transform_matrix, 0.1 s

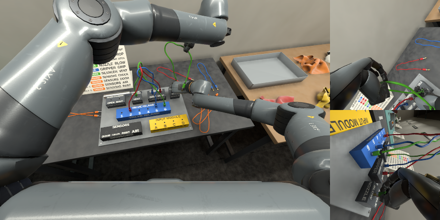R 670 -70 96, 67 4 -74, 3 100 9, 6, tips 16 35 123, 24 57 125, 6 58 125, -13 51 121. L 678 -87 364, -2 34 -94, -100 -9 -1, 0, tips 18 -37 108, 24 -53 109, 6 -45 63, -14 -43 57. Base. Head 0 57. Camera 119 0 714, 54 0 -84, 0 -100 0
right matrix: -0.740 0.033 0.671 0.670 0.082 0.996 0.041 -0.070 -0.667 0.085 -0.740 0.096; gripper: 0.006; thumb: 0.016 0.035 0.123; index: 0.024 0.057 0.125; middle: 0.006 0.058 0.125; ring: -0.013 0.051 0.121
left matrix: 0.086 -0.996 -0.024 0.678 -0.936 -0.089 0.341 -0.087 -0.342 -0.007 -0.940 0.364; gripper: 0.000; thumb: 0.018 -0.037 0.108; index: 0.024 -0.053 0.109; middle: 0.006 -0.045 0.063; ring: -0.014 -0.043 0.057
base: 0.000 0.000 0.000
head: -0.001 0.999

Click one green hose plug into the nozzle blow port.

right matrix: -0.747 0.035 0.664 0.670 0.082 0.996 0.040 -0.070 -0.659 0.084 -0.747 0.096; gripper: 0.000; thumb: 0.023 0.069 0.106; index: 0.022 0.034 0.114; middle: 0.006 0.045 0.118
left matrix: 0.086 -0.996 -0.025 0.679 -0.936 -0.090 0.340 -0.087 -0.341 -0.006 -0.940 0.364; thumb: 0.018 -0.044 0.105; index: 0.024 -0.046 0.106; ring: -0.013 -0.042 0.056
